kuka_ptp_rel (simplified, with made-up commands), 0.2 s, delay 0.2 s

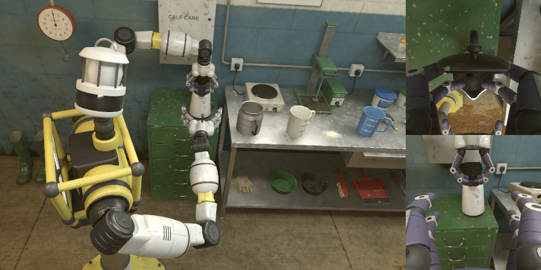R joints 49 -2 -63 91 -150 27 -76, 688 431 1001, 38 92 -6, 92 -38 0, 202, tips 29 -117 235, 29 117 234, -29 117 235, -29 -117 234. L joints -49 131 44 81 -75 82 0, 782 664 1019, 8 19 -98, 93 -37 0, 44, tips 30 35 210, 29 -34 211, -29 -35 210, -29 35 210. Torso joints 567. Camera 19 -1032 2189, 33 69 -65, 92 -38 6

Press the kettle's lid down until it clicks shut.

R: PTP_REL {A1 0.07, A2 -0.08, A3 -0.07, A4 -0.24, A5 0.08, A6 -0.08, A7 -0.03}
L: PTP_REL {A1 2.20, A2 1.56, A3 -1.68, A4 3.41, A5 -3.95, A6 0.16, A7 4.17}
